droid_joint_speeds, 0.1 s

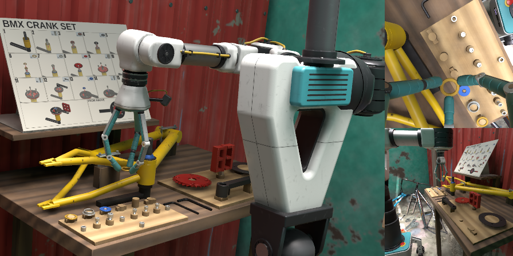R joints 93 18 -87 115 90 -93 -32, 476 70 116, 1 0 -100, -62 78 0, 25, tips 0 -18 199, 17 10 200, -16 10 199. Torso joints 307. Base. Camera -675 800 531, 76 -61 -22, -60 -79 11

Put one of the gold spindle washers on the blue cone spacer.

[0.17, 0.34, 0.20, -0.08, 0.24, -0.19, -0.39, 0.94, 0.000, 0.000, 0.000, 0.000, 0.000, 0.000, 0.000, 0.000, 0.000, 0.000, 0.000, 0.000, 0.00]
